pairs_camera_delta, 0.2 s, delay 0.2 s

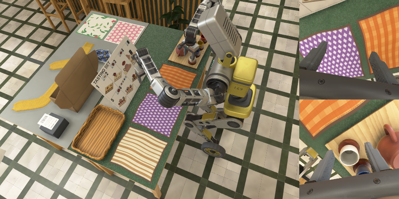R 271 -299 1432, 10 52 85, -67 -60 44, 59. L -17 -130 1269, 9 52 85, 83 -52 23, 82. Base. Camera 1186, -10 -52 -85

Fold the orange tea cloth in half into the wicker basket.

R: position x=-19 y=+10 z=-4 rotation rx=-0.5 ry=-2.8 rz=-4.8 grip=-3 | L: position x=+34 y=+11 z=+20 rotation rx=+1.1 ry=+8.4 rz=+13.4 grip=-9 | base forward=+0 left=+0 turn_left=+0.0
